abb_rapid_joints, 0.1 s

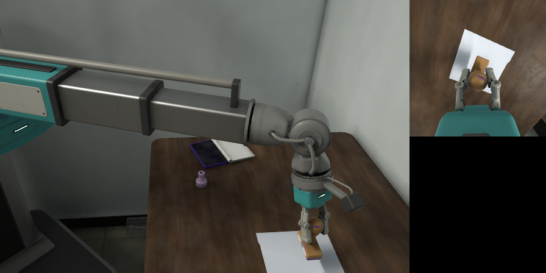R joints -24 157 155 -13 -77 46, 830 302 96, 29 -10 -95, -34 -94 -1, 29. Torso joints 542. Camera 960 -188 610, -53 65 -55, 77 64 2
MoveAbsJ [-24.0,156.6,154.6,-12.6,-76.9,45.6], vmax, fine, tool0;
g_MoveTo 28.8;
Set_torso [541.6];

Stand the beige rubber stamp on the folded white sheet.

MoveAbsJ [-24.0,156.1,154.1,-12.7,-76.8,45.6], vmax, fine, tool0;
g_MoveTo 19.2;
Set_torso [534.4];
